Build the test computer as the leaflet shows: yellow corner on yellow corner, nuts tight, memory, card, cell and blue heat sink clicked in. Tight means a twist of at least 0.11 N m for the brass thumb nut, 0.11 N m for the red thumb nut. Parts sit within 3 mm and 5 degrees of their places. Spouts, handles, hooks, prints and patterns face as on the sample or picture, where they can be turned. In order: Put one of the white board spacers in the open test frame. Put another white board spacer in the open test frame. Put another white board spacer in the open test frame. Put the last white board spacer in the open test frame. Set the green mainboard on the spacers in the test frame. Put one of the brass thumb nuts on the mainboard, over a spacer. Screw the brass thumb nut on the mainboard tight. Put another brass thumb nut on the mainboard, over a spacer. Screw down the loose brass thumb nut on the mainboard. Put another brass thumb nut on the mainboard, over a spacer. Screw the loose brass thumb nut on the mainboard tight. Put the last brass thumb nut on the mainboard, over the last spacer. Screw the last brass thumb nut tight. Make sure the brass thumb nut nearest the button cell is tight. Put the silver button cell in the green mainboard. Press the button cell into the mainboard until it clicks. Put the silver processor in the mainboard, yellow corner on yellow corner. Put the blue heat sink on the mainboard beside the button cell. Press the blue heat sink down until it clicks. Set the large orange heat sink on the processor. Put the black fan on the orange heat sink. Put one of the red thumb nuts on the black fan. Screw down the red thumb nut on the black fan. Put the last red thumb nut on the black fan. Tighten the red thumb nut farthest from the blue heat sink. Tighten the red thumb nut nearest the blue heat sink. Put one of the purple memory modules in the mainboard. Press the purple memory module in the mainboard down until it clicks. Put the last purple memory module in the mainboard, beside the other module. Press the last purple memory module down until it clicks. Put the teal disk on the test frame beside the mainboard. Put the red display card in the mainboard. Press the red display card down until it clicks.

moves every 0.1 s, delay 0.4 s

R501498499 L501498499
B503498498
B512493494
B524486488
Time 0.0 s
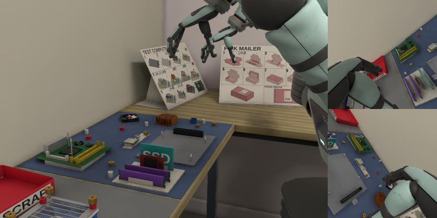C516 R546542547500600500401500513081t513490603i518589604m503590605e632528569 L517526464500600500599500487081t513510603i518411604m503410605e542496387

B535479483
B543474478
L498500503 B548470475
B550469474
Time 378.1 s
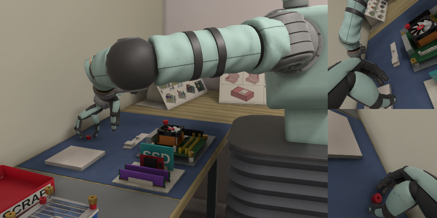C516 R433608545500600499401500487029t512519604i520560605m505560605e524538561 L465579489501600500507500400028t513481605i520440606m506441605e488522398

Rt500503500i500498500m500498500
Rt500505500i500495500m500496500
Rm500496500
Rt500504500i500495500m500496500
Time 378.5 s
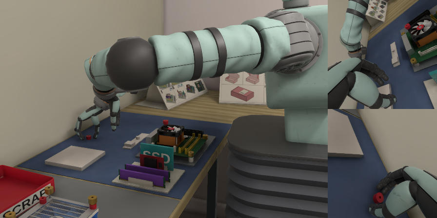C516 R433609545500600500401500487029t512519604i520560605m505560605e524538561 L465579489501600500507500400028t513481605i520440606m506441605e488522398

Rt500504500i500495500m500496500
Ri500495500m500496500
Rt500503500i500495500m500496500
Rt500504500i500495500m500496500
Rt500499500i500495500m500495500
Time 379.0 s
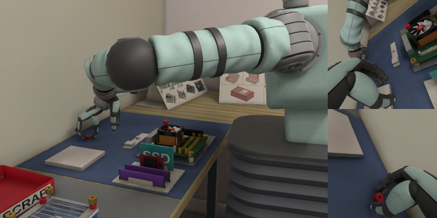C516 R433609545500600500401500487019t513524604i520554605m505555605e524538561 L465579489501600500507500400028t513481605i520440606m506441605e488522398

Rt500503499i499499499m500499499
Rt501505499
Rt501508498i499499499m500499499
Rt501507499i500498500
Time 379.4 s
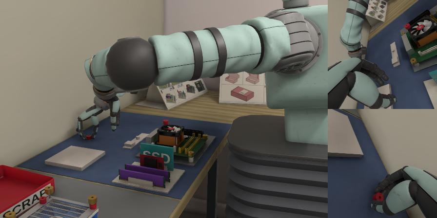C516 R433609545500600500401500487012t512526605i520549606m505551605e524538561 L465579489501600500507500400028t513481605i520440606m506441605e488522398

Rt500505499i500497500m500497500
hold
hold
hold
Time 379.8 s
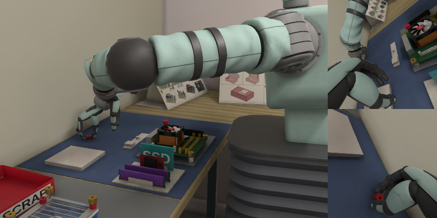C516 R433609545500600500401500487012t513527604i520550605m505552605e524538561 L465579489501600500507500400028t513481605i520440606m506441605e488522398

hold
R503498500
hold
hold
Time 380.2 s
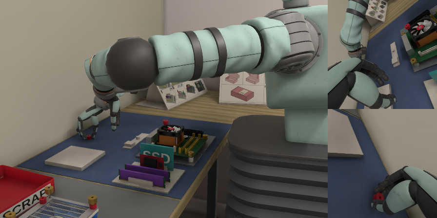C516 R433609545500600500401500487011t513527604i520549606m505552606e524538561 L465579489501600500507500400028t513481605i520440606m506441605e488522398

R504490500500499500500
R506481498500497500500
R516476493500493500500e504479526
R529474488500487500500e510474535
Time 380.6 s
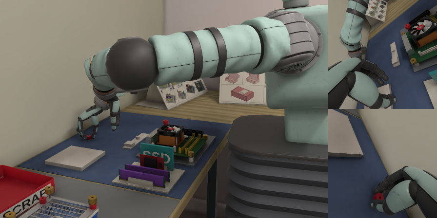C516 R433609545500600500401500487011t513527604i520549606m505552606e524538562 L465579489501600500507500400028t513481605i520440606m506441605e488522398

R541478483500481500500e516479537
R548482479499476500500e519486534
R549486478499473499500
R547487479500472499500
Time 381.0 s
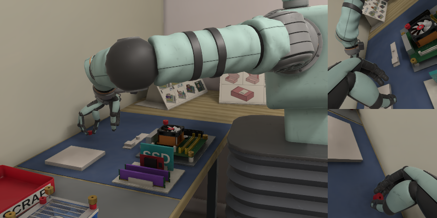C516 R440600542499600500403499475011t513527605i520549606m505552606e527529573 L465579489501600500507500400028t513481605i520440606m506441605e488522398

R544488479500471499500m500496498
R542488480499471499500
R541488481499471499500
R541488481500471499500
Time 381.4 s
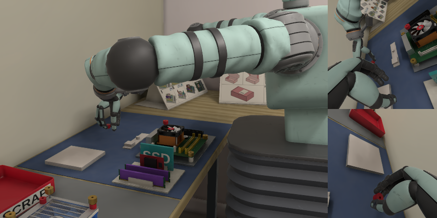C516 R460593533499600500420499440011t513527604i520549606m505552606e535524587 L465579489501600500507500400028t513481605i520440606m506441605e488522398

R542488480500471499500
R544488479499471499500
R546487478499471499500
R548487478500473499500e500495501
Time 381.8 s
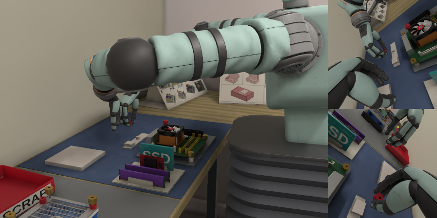C516 R478589525499600500453500412011t512526605i520549606m506551605e540524592 L465579489501600500507500400028t513481605i520440606m506441605e488522398

R546492479500477499500
R540498481499482499500
R528505486499489499500
R515510493500494499500
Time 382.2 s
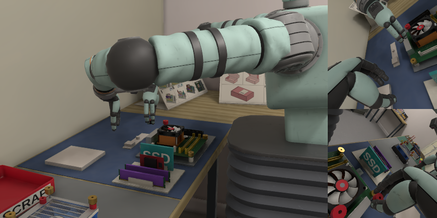C516 R495584517499600500489500401011t512526605i520549606m506551605e542523594 L465579489501600500507500400028t513481605i520440606m506441605e488522398

R507507497500497500500
hold
hold
hold
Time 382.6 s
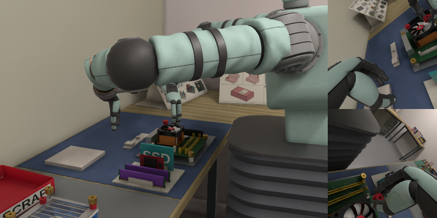C516 R510585510500600499512499401011t512526605i520549606m506551605e541525593 L465579489501600500507500400028t513481605i520440606m506441605e488522398

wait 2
R500499500
hold
R500499500
hold
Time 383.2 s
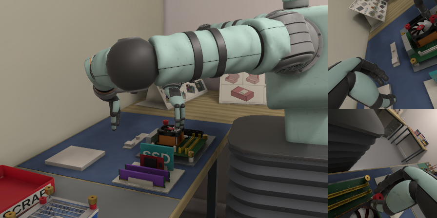C516 R511586509500600499513499401011t512526605i520549606m506551605e541526593 L465579489501600500507500400028t513481605i520440606m506441605e488522398

hold
R501500500499500500500
R501502500
R501502500499500500500
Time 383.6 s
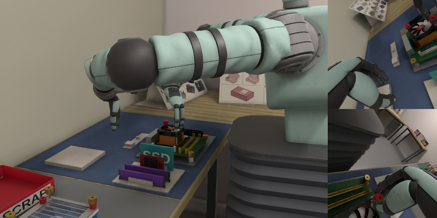C516 R510587509500600499513499401011t512526605i520549606m506551605e541526593 L465579489501600500507500400028t513481605i520440606m506441605e488522398

R501502499
R501503499
R501503500
hold
hold
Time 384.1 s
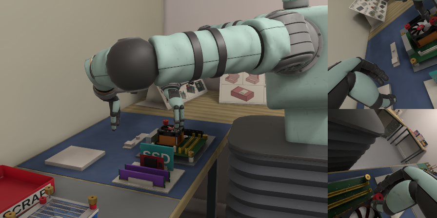C516 R510588509500600498513498401011t512526605i520549606m506551605e541528593 L465579489501600500507500400028t513481605i520440606m506441605e488522398

Rt501504499i500499499m500498499
Rt500501500i500499500m500499500
Rt500499500i500501500m500501500
Ri500501500m500501500
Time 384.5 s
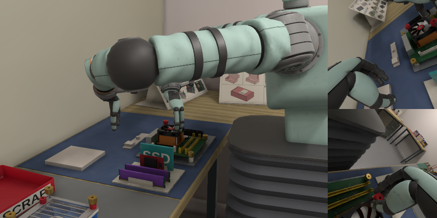C516 R510589509500600498513498401014t513525605i520550606m506552605e542528593 L465579489501600500507500400028t513481605i520440606m506441605e488522398

Rt500498500i500502500m500502500
Rt500497500i500503500m500503500
Rt500494500i500507500m500506500
Rt500490500i500513500m500511500
Rt500487500i500516500m500514500
Rt500491500
hold
R501499500
hold
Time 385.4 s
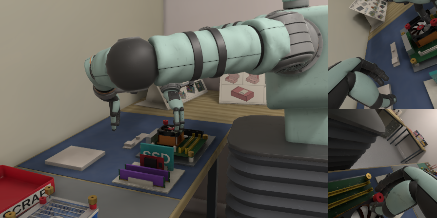C516 R510589509500600498513498401034t513516605i520562606m506562605e542528593 L465579489501600500507500400028t513481605i520440606m506441605e488522398

hold
hold
hold
R501498500502499501500
R501496500510497502500
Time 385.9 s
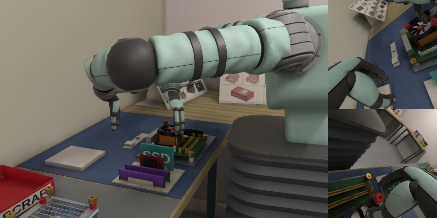C516 R510589509500600498513498401045t512511605i520568606m506569605e542529593 L465579489501600500507500400028t513481605i520440606m506441605e488522398

R501495499519495503500
R500494499523494504500
R501494501522494504500
R509496510513497502500
R514498517
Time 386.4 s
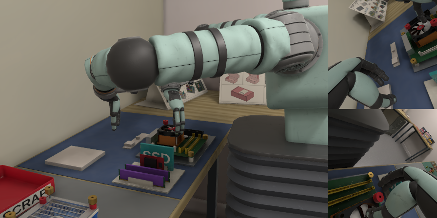C516 R510588510496598517519518403045t512511605i520568606m506569605e536523589 L465579489501600500507500400028t513481605i520440606m506441605e488522398

R502498512
R486499503
R475499496m499496500
R475499493m497491500
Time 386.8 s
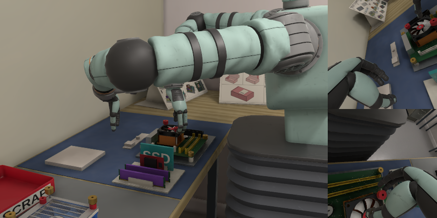C516 R512587514492594533521534408046t512511605i520568606m506570605e533515585 L465579489501600500507500400028t513481605i520440606m506441605e488522398

R495499489i498495500m498492500
R519500488i498492500m500498500
R527499503500500501500i499498500
R521498518m501501500
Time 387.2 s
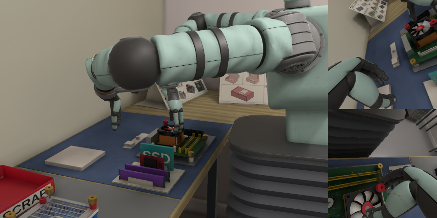C516 R505587513493594532522533408049t512511605i522574605m506570606e531516582 L465579489500600500507500400028t513481605i520440606m506441605e488522398

R503498514
R484499503
R474499496
R474499494m497493499
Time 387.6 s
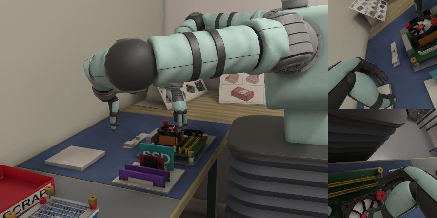C516 R513587514492594533521534408045t512511605i520568606m506568606e533515585 L465579489501600500507500400028t513481605i520440606m506441605e488522398

R494500490m498492499e492497489
R519500488i499493500m499498500e496495494
R527498502i500498500
R521497518m500501500
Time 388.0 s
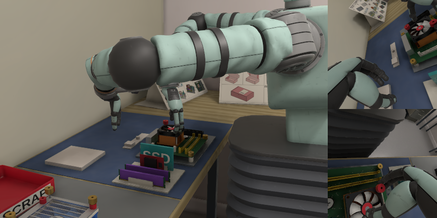C516 R505587512493594533522534408047t512511605i520571606m506569605e531516582 L465579489501600500507500400028t513481605i520440606m506441605e488522398

R503498514
R484499503
R474499496
R474500494
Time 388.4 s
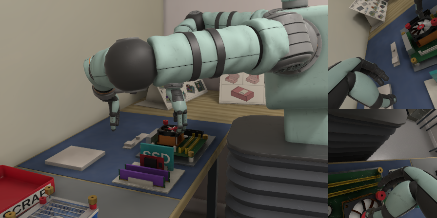C516 R513587515492594533521534408045t512511605i520568606m505569606e533514585 L465579489500600500507500400028t513481605i520440606m506441605e488522398

R495500490m499494500
R519499488i498493500m500499500
R527498502i499498500
R521498518
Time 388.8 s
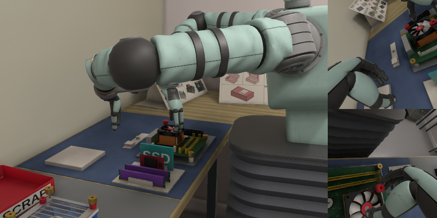C516 R505587512493594533522533408047t512511605i521571606m505569605e530515581 L465579489501600500507500400028t513481605i520440606m506441605e488522398

R502498515i500501500
R484499503
R474500496
R474500493m498492500
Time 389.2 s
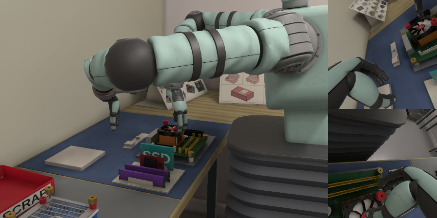C516 R513587514492594533521534408045t512511605i520567606m505568605e533514585 L465579489501600500507500400028t513481605i520440606m506441605e488522398

R495500489
R519499488i499493500m500498500
R527498503i500498500
R521498519m500501500
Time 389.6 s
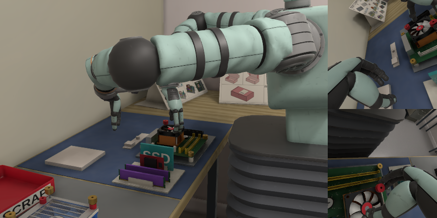C516 R505587513493594533522533408048t512511605i521573605m506569605e530515581 L465579489500600500507500400028t513481605i520440606m506441605e488522398

R503498514
R484499502
R474500496
R474500494m497493500
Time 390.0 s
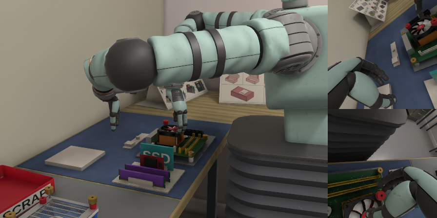C516 R513587514492594533521534408045t512511605i520568606m506568605e533514585 L465579489501600500507500400028t513481605i520440606m506441605e488522398

R495500490m498494499
R518499486i498493500m500498500
R519498489i499498500
R509498496m501501500
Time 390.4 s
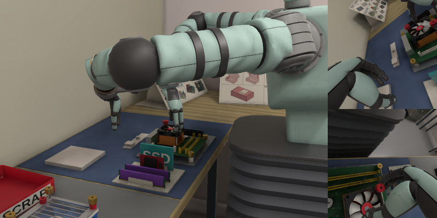C516 R505587513493594533522533408048t512511605i522573605m506569606e530515581 L465579489500600500507500400028t513481605i520440606m506441605e488522398

Ri500501500m500501500
hold
hold
hold
